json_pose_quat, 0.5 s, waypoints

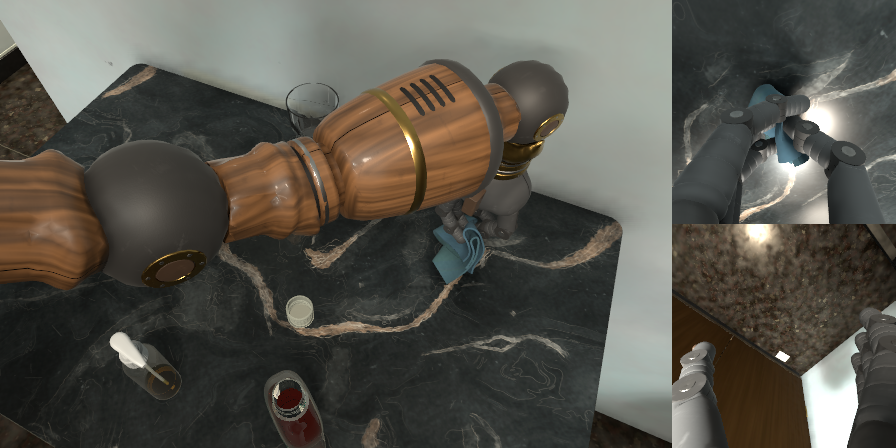R 699 -237 -22, 0 0 -100, 0 100 0, 126, tips 0 -75 145, 23 74 147, 0 74 147, -23 74 147. L 713 357 45, 6 6 -100, 50 -87 -2, 1, tips 0 7 144, 23 12 139, 0 -12 149, -23 -2 143. Camera 418 77 582, 18 53 -83, 94 -34 -1
{"right": {"position": [0.699, -0.237, -0.022], "rotation": [0.000, 0.000, -1.000, 0.000], "gripper": 0.126, "thumb": [0.000, -0.075, 0.145], "index": [0.023, 0.074, 0.147], "middle": [0.000, 0.074, 0.147], "ring": [-0.023, 0.074, 0.147]}, "left": {"position": [0.713, 0.357, 0.045], "rotation": [0.020, -0.965, -0.259, -0.035], "gripper": 0.001, "thumb": [0.000, 0.007, 0.144], "index": [0.023, 0.012, 0.139], "middle": [0.000, -0.012, 0.149], "ring": [-0.023, -0.002, 0.143]}}

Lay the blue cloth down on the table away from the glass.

{"left": {"position": [0.718, 0.354, 0.029], "rotation": [0.019, -0.965, -0.259, -0.040], "gripper": 0.000, "thumb": [0.000, -0.017, 0.129], "middle": [0.000, 0.013, 0.138], "ring": [-0.023, 0.002, 0.140]}}
